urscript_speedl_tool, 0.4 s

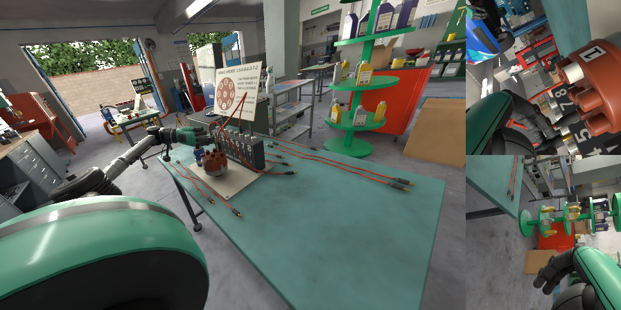R 512 102 -164, 61 78 12, -9 -8 99, 24, tips 15 27 124, 24 66 126, 6 66 126, -10 41 65, -22 39 59. L -143 258 629, 76 25 60, -62 2 78, 8, tips 16 -35 124, 24 -57 125, 7 -59 125, -10 -43 56, -22 -42 51. Base. Head 51 22. Camera 1239, -8 49 87, 99 17 0

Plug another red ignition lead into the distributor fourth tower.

speedl(in_tool([0.000, 0.000, 0.000, 0.00, 0.00, 0.00]), a=5) # right
rq_move(193) # right
set_thumb([0.000, 0.000, 0.000]) # right
set_index([0.000, 0.000, 0.000]) # right
set_middle([0.000, 0.000, 0.000]) # right
set_ring([0.000, 0.000, 0.000]) # right
set_little([0.000, 0.000, 0.000]) # right
speedl(in_tool([0.005, 0.001, 0.008, -0.01, 0.00, 0.01]), a=5) # left
rq_move(255) # left
set_thumb([-0.003, 0.016, 0.008]) # left
set_index([0.003, -0.013, 0.005]) # left
set_middle([-0.001, -0.010, 0.004]) # left
set_ring([0.000, 0.000, 0.000]) # left
set_little([0.000, 0.000, 0.000]) # left
set_base([0.000, 0.000, 0.000])
set_head([0.00, 0.00])
